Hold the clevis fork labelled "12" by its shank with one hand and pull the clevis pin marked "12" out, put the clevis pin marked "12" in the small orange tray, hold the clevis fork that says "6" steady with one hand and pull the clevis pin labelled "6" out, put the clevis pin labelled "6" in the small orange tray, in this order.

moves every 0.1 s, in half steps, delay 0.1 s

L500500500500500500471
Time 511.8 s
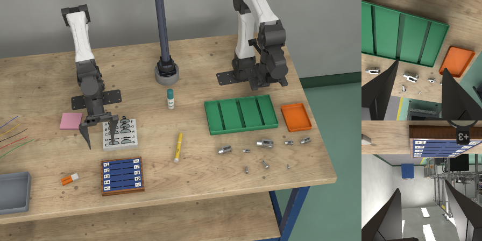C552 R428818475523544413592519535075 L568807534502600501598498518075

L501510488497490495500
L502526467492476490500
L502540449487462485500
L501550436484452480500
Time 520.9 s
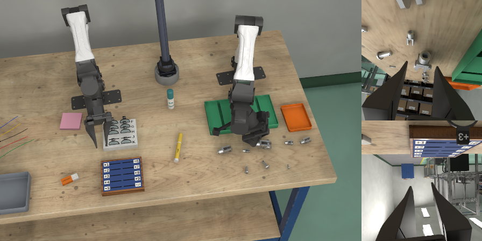C552 R428818475523544413592519535032 L564839491558581494512499599046

L522546503
L519542507506500493500
L515536508
hold
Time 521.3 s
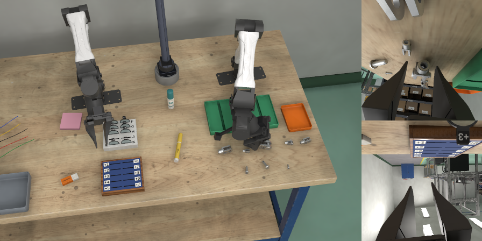C552 R428818475523544413592519535032 L566844492559581497511496599046

L514522501
hold
hold
hold
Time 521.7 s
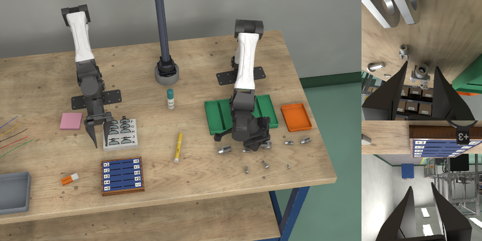C552 R428818475523544413592519535032 L566845492559581497511496599046

L514518503503500495460
L514518503505500495460
L514518503505500495462
hold
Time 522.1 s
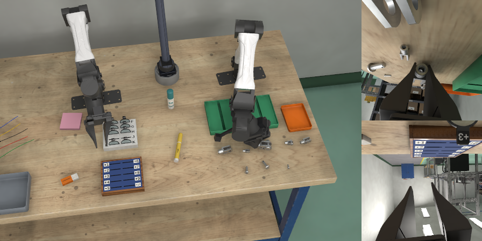C552 R428818475523544413592519535032 L566845492559581497511496599019

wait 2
L510510502505502497500
L496474499502508500500
L481434493498516508500
L465408485491526512500
L450388477479536519500
L440386475468544521500
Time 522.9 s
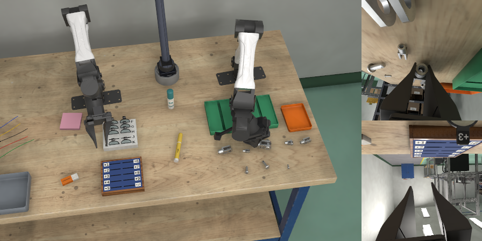C552 R428818475523544413592519535032 L565844492558582497514494599019

L433402481468552523500
L431428489471556524500
L432454500476558523500
L432464500478558523500
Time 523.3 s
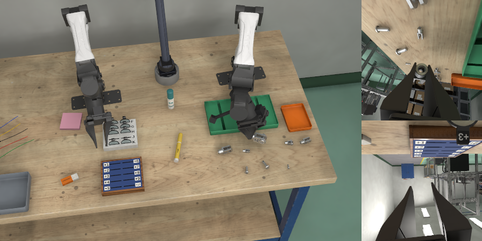C552 R428818475523544413592519535032 L558829490547584475532510594019

L429462495476558523500
L427452488471558524500
L425448486467560525500
L425446488467560525500
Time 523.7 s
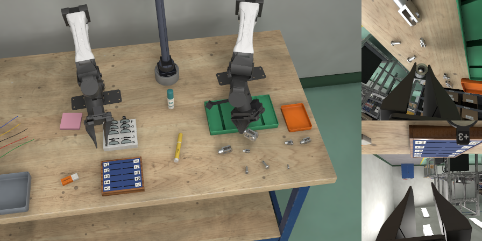C552 R428818475523544413592519535032 L551826493532587462551518584019

R504500501502498500500 L426446490467560525500
R524502512508486502500 L431446489467558525500
R548500522514470503500 L434446490465556524500
R576488533516456504500 L434444492465556524500
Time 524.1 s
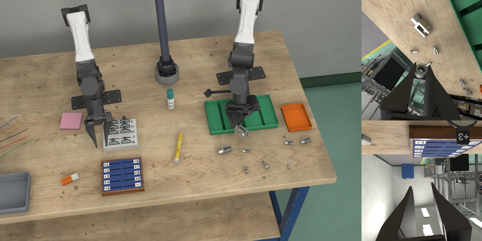C552 R429818475524544414592519535032 L543822494512585448567532568019

R600472539514444501500 L434442494465556524500
R610458539513440499500 L429440495465558526500
R609456541511438499500 L429440495465558526500
R608460545513438499500 L431440497463560526500
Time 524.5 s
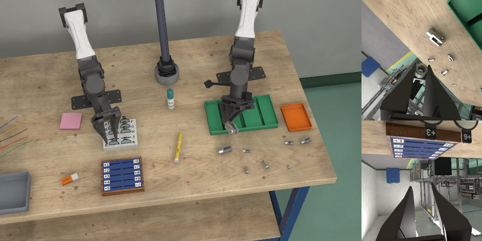C552 R440816479540548422583517553032 L536817495492580440576544548019

R607462549515438499500 L432438500463558526500
R609462552515438499500 L434438502463558526500
R609462552515438499500 L435440503465558526500
R607460551513438499500 L435454503469556525500
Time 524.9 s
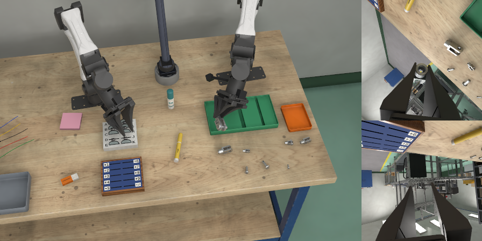C552 R455809484559550437566514574032 L527813497469572438579556525019

R607460549511440497500 L438468501473554524500
R613458544511440497500 L444476501478548521500
R618460539511442497500 L453480499481540520500
R630464532511442499500 L464484497484532517500
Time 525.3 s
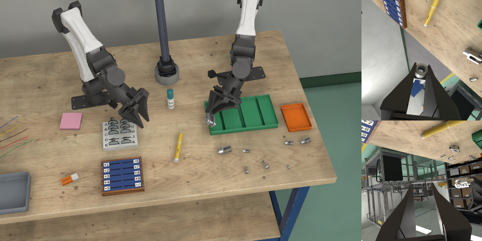C552 R470803489574552457545510589032 L520809498449563442577564503019

R636472525511444499500 L474482498
R631480522510450500500 L481484495487518511500
R617486519510458500500 L487486493
R593490515508468500500 L489486493
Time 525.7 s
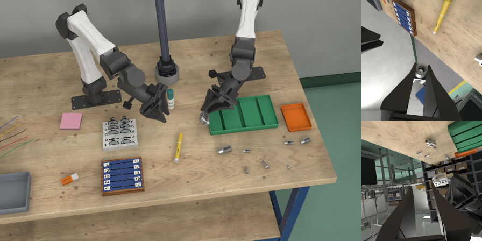C552 R489799491583552478522506597032 L516808499440559446573568493019

R571490511506476499500 L494482492490506506500
R545492509
hold
hold
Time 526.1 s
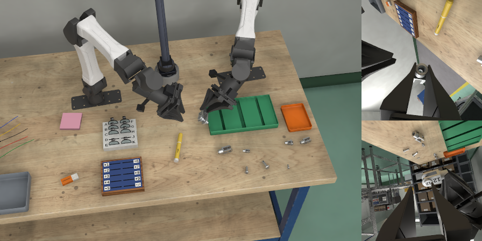C552 R501797491585552489511504599032 L516808500439559447573568492019

hold
R527484492493498494500 L494482490491502504500
R542470480484504490500 L496480493
R559466479479504486500
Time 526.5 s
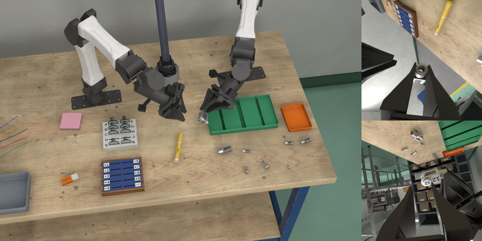C552 R502797492585552490510503599032 L516808500439558447573568492019

R569464478475504484500
R570470482477504484500
R565478485483502487500
R559490488
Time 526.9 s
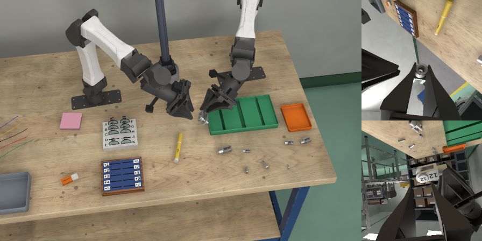C552 R509795492587547487509511599032 L516808500439558447573568492019

R550498488491502494500
R540502487
R532502487495504497500 L494480492
L489472493488506505500
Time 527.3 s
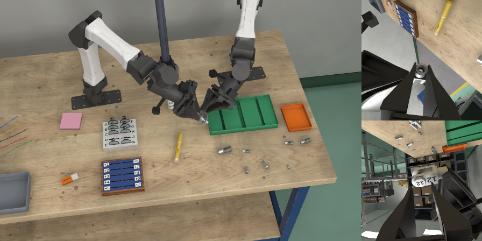C552 R514797493588546487508513599032 L516808500439559447573568492019

L483464494487508509500
R517492488 L483464494
hold
L485464492
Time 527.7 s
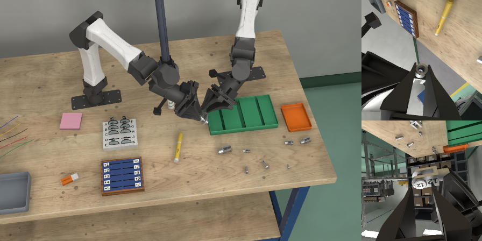C552 R515797492588546486508514599032 L515808500438558447572569491019

L485464492485506509500
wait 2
L496480491491502504500
R513496491499504498500 L504492491496498499500
R501506494501504502500 L506494491
R490516498504506509500 L504494493496498499500
R486520499506506510500 L504494493
L501492494
R487518501506506510500 L491478494491504504500
L481464495487508509500
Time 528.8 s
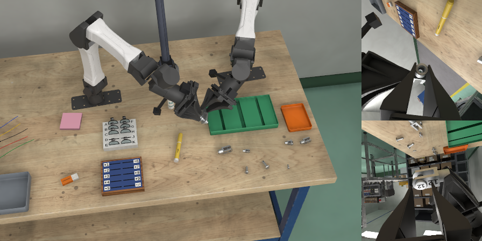C552 R514798492587547486508514599032 L515808500438558447572569491019

L478462497487510511500
hold
L481462493
hold
R494510499 L481462493
R496504499501502502500 L479460495485510511500
R498500500500500500483 L477458494
R500498500
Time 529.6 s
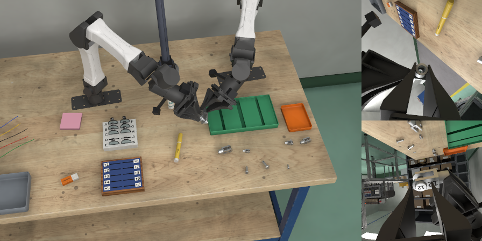C552 R514798493587548486508513599030 L515808500438558448572569491019

hold
hold
R500498500500500500495
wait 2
R493480502499498498500 L487470495488506507500
R486462505495496497500 L496482493493502504500
R480454507495494497500 L499486494493500502500
R475450510 L500488492494500501500
R468446513
R464440514 L500490492
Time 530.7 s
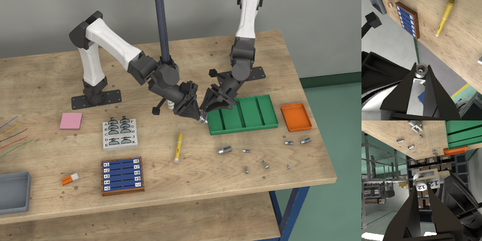C552 R513798492587548486508514599018 L515808500437558448572569491019

R459436515
R457434514 L505492489494496499500
R457432514 L507492487
R458430512
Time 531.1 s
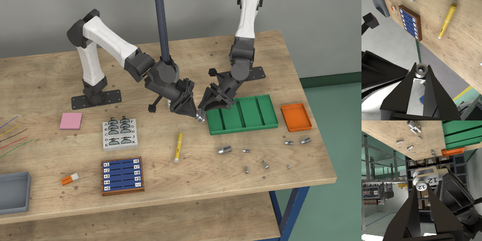C552 R510795493586549487507514599018 L514807501436557449571570489019

R458430512496498493500
R462434511
R471442509496498493500
R480450507
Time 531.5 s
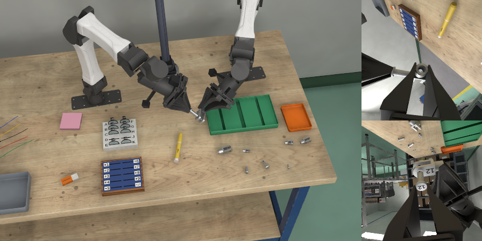C552 R504790494586548486508514599018 L514807501436557448571570489019

R486456507
hold
hold
hold
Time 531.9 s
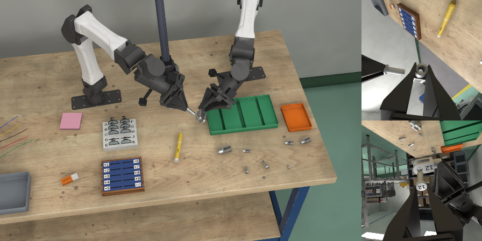C552 R502789495586549486508513599018 L514808500437557448571569490019

L522484487499482496500
L539478483502468492500
L559484478507454487500
R497456503494498490500 L572492475511446482500
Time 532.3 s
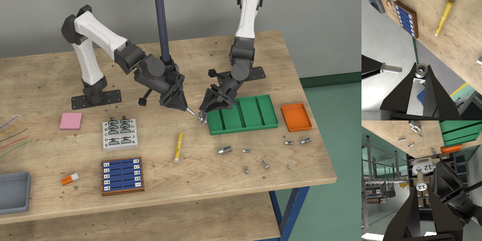C552 R502790495586549486508513599018 L516809500441560446573568495019

R501460502501510486500 L577506472514444479500
R508466500511522480500 L578520470518444478500
R511472499522534477500 L579522472518442476500
R514484493531542475500 L583522473518440476500
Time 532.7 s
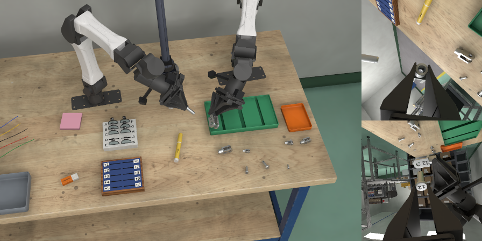C552 R503788495587548485512510599018 L525812498459570441578560517019

R512498495537544476500 L585520474519438474500
R514502495539546477500 L587518474517438473500
R514502495541546477500 L586514476517438473500
R514498495539546475500 L586512476514438475500
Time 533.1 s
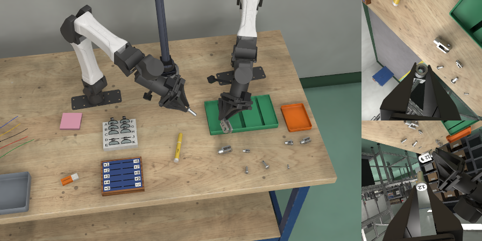C552 R504791495586546478529492595018 L534817497482579441578548541019

R514494495539546475500 L588510478514440475500
R511496497539546475500 L589510481515440473500
R511494497539546475500 L587508480515440473500
R511494497539546475500 L587508482515440473500
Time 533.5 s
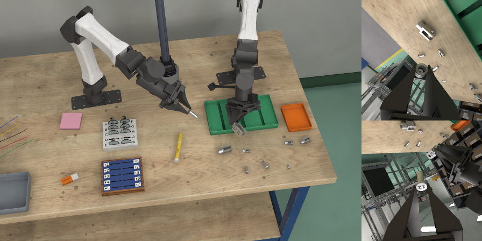C552 R505794495584545470545472585018 L544820495504585447570535562019

R509494496539546475500 L586510484515440473500
R509494496539546475500 L587512489515440471500
R509494496537544476500 L589512491515440471500
R509494498535542476500 L586512492515442471500
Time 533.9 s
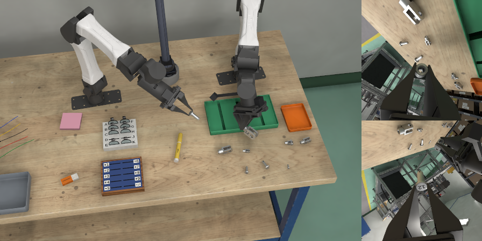C552 R506796495581546464557453568018 L554824493525587458556522580019

R508494500530538479500 L585510490513440470500
R506496501525532481500 L581510489510440469500
R504492501518526484500 L563520489510444469500
R504488499512520486500 L544534490509448471500
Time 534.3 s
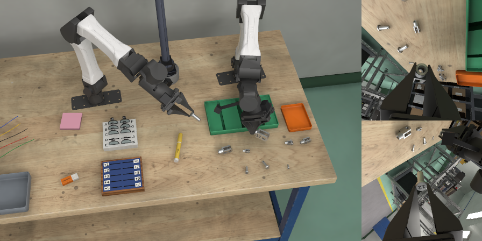C552 R507798495578547459563441551018 L563827492543586473537510592019

R502484499507514487500 L527546490509454473500
L515556491508460475500
L506566493505468479500
R500484498 L502572492504476483500
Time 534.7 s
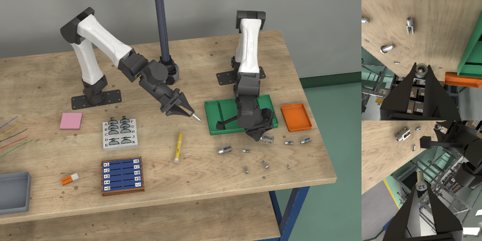C552 R507798495577548457564437544018 L566836491555583489519500598019

L505562495
L507548498500490490500
L507530496
L505520495496498491519
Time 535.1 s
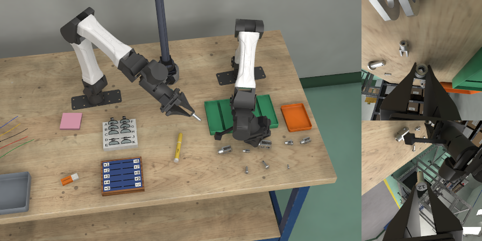C552 R507798495577548457564436543018 L566844492559581497512496599019

hold
hold
hold
hold
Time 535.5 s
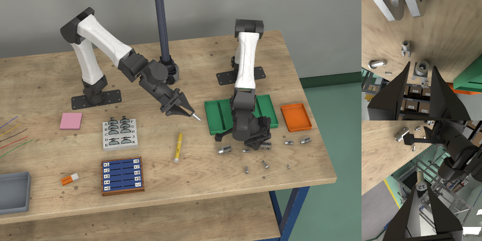C552 R507798495577548457564436543018 L566844491560580496511497599038

L501516502
L501516502501500496500
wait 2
L490476506502502507500
L480438507502504519500
L464406505496506532500
L447382497485510546500
L435390494476510554500
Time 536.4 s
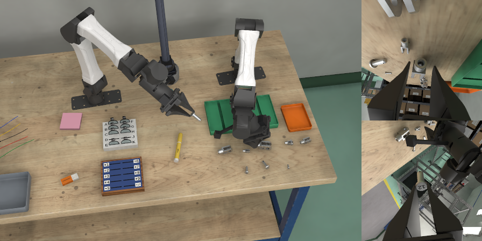C552 R507798495577548457564436543018 L564840492555583496512496599038

L432416500477510558494
L430444509481512559500
L427456513485512560500
L426458515485512560500
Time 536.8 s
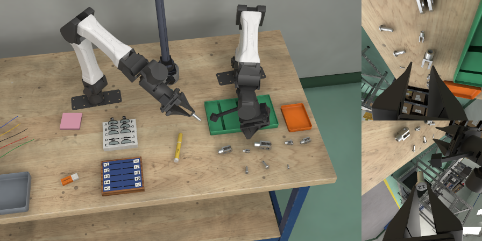C552 R507798495577548457564436543018 L556827490534592483514513598032

L425452510481512561500
L426446507479510561500
L429444505476512562500
L429444503476512562500
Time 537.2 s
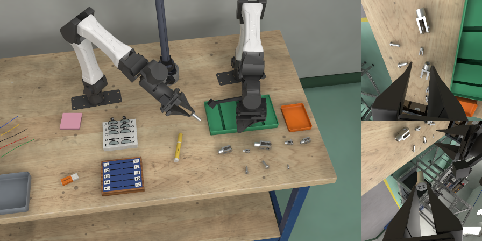C552 R507798495577548457564436543018 L548822493510597476513522597032

L429442503476512562500
L430440501476510562500
L428438499476508562500
L430434499476506564500
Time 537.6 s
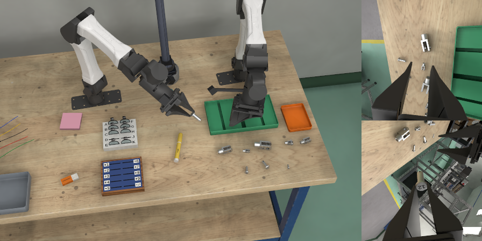C552 R507798495577548457564436543018 L539816494484594469509533594032

L428430501476506564500
L423428502476508564500
L418426500474510564500
L416430500474510562500
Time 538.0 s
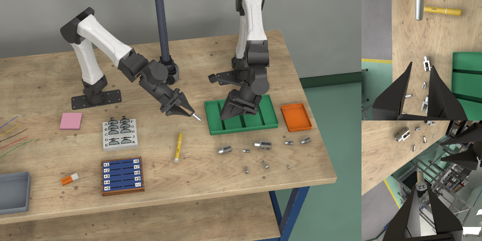C552 R507798495577548457564436543018 L530809495460584462502542591032

L418438500477512558500
L423448504481512551500
L427456505485512546500
L441464506487510536500
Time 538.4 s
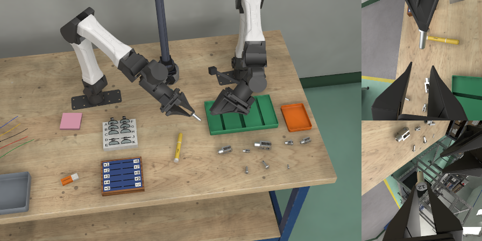C552 R507798495577548457564436543018 L521804495441569459495548587032

L455472507489508528500
L469476507
L478478505
hold
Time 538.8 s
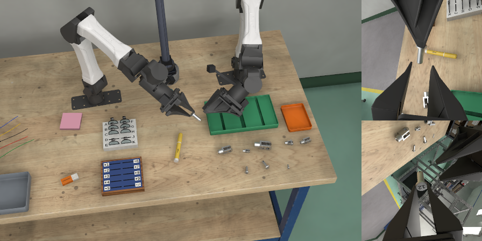C552 R507798495577548457564436543018 L516802496433561459492550586032

hold
R500488498497502495500 L493506496501498502500
R502492500499500498500 L495524488506494499500
L490530483509492498500
